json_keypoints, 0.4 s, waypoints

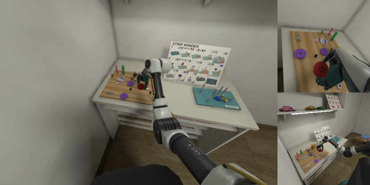R 632 -110 102, -9 19 -98, 89 45 1, 33, tips 15 14 124, 15 78 125, 6 45 63, -10 42 56, -22 42 51. Base. Head -8 43. Camera 102 -13 598, 68 -10 -72, -14 -99 1
{"arm": {"points": [643.0, -132.2, 219.5, 608.9, -121.4, 102.0, 655.9, -97.9, 102.3], "thumb": [14.8, 14.1, 124.3], "index": [14.7, 78.2, 125.1], "middle": [6.2, 45.1, 62.8], "ring": [-9.9, 42.1, 56.1], "little": [-21.8, 41.6, 50.5]}, "base": [0.0, 0.0, 0.000], "head": [-0.140, 0.752]}

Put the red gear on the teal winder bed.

{"arm": {"points": [602.4, -279.9, 240.0, 579.6, -258.9, 122.5, 617.2, -252.5, 122.6], "thumb": [15.2, 23.6, 123.5], "index": [15.2, 69.6, 124.3], "middle": [6.2, 45.1, 62.7], "ring": [-10.1, 42.3, 56.0], "little": [-21.4, 41.7, 50.4]}, "base": [-0.1, 0.0, 0.000]}
